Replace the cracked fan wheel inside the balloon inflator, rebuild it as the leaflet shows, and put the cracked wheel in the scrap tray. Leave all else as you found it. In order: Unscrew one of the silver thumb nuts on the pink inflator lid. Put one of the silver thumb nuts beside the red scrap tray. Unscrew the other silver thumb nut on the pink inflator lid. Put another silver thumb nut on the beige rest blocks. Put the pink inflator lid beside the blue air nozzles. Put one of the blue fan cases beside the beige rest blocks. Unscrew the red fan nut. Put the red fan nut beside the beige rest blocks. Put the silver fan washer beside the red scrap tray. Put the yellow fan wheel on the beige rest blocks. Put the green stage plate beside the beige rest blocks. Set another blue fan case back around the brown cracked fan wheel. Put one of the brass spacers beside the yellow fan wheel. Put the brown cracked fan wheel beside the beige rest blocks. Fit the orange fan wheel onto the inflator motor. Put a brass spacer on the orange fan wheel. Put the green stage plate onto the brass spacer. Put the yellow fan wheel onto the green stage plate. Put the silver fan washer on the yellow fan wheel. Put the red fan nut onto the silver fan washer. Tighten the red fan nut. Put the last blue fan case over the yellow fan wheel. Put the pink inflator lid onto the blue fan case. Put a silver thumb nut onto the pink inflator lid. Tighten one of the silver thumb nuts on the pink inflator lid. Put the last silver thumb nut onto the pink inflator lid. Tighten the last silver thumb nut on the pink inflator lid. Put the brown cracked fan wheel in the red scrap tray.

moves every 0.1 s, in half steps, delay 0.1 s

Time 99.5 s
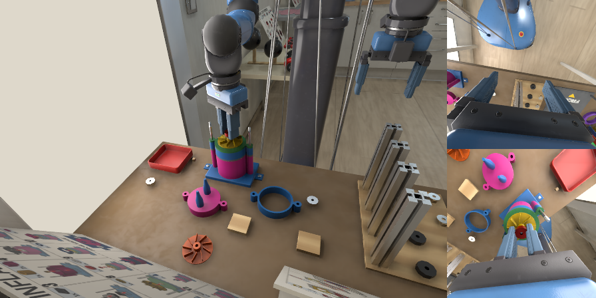C537 R495584371500600500423500564023e511526449 L588567377500600500593500464094e639515439

R500500500500436500509
hold
hold
R500500500500500500500
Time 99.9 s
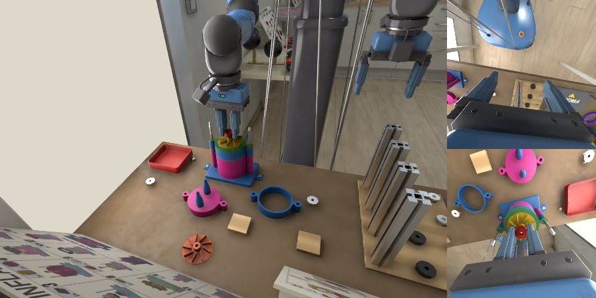C537 R495584371500600500408500540038e511526449 L588567377500600500593500464094e639515439

hold
R500498500500506500500
R500498500498544499500
R500500500498584499500
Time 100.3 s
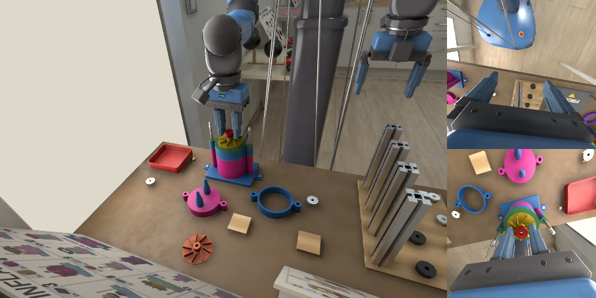C537 R495584371500600500415500552032e511526449 L588567377500600500593500464094e639515439

R499500502500600500500
R499500502500602500500
R500500500500602500500
R500500500501604498500
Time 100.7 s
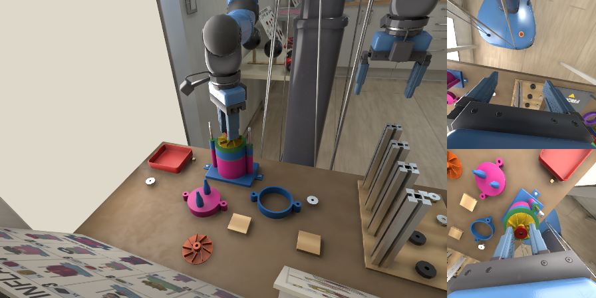C537 R495584371500600500475500597032e511526450 L588567377500600500593500464094e639515439

R500500500501602498500
R500500500500602500500
R500498500500604500500
R500498500500602500500
